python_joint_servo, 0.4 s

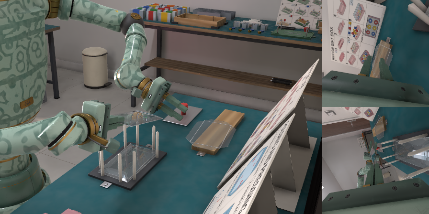R joints 45 31 -29 83 132 -80 45, 553 -107 164, 11 96 -26, -3 -26 -96, 1. L joints 81 36 -104 102 18 -74 33, 628 148 95, 91 -5 -41, -41 0 -91, 24. Torso joints 301. Base. Camera 983 -849 583, -36 84 -41, 92 40 2
right.servo_j([0.782, 0.547, -0.508, 1.457, 2.306, -1.399, 0.781])
right.gripper.move(0.001)
left.servo_j([1.406, 0.630, -1.812, 1.782, 0.314, -1.291, 0.577])
left.gripper.move(0.024)
torso.move(0.301)
base.move(0.000, 0.000, 0.000)

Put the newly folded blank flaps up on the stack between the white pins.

right.servo_j([0.795, 0.566, -0.527, 1.448, 2.322, -1.449, 0.782])
right.gripper.move(0.000)
left.servo_j([1.396, 0.573, -1.805, 1.714, 0.434, -1.339, 0.569])
